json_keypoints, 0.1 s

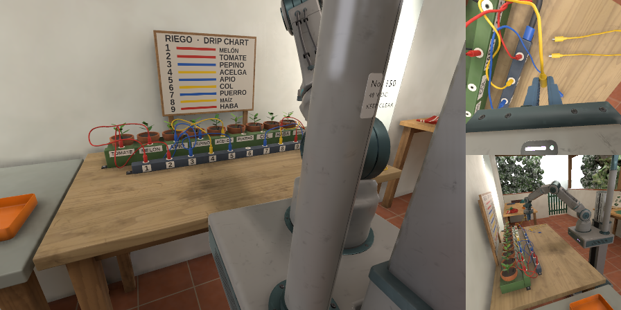R 572 -327 167, 5 -8 -100, -84 -54 0, 13. Base. Camera -228 299 367, 88 -30 -36, -32 -95 1
{"arm": {"points": [565.7, -317.9, 286.6, 585.9, -318.6, 167.1, 558.3, -336.2, 167.1]}, "base": [0.0, 0.0, 0.000]}

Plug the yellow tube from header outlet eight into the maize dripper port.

{"arm": {"points": [585.0, -338.8, 309.6, 614.2, -359.1, 194.5, 598.2, -371.7, 194.5]}, "base": [-0.1, 0.0, 0.000]}
